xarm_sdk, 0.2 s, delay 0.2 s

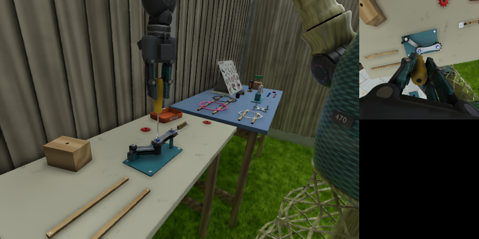R 663 -114 241, -1 0 -100, -87 -50 0, 24. Camera 609 415 369, -2 -93 -38, -100 0 6
arm.set_servo_cartesian([663.2, -113.6, 240.9, 179.7, 0.3, -60.2])
arm.set_gripper_position(184)

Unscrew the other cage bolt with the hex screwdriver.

arm.set_servo_cartesian([662.9, -113.2, 239.2, 180.0, 0.0, -86.6])
arm.set_gripper_position(116)
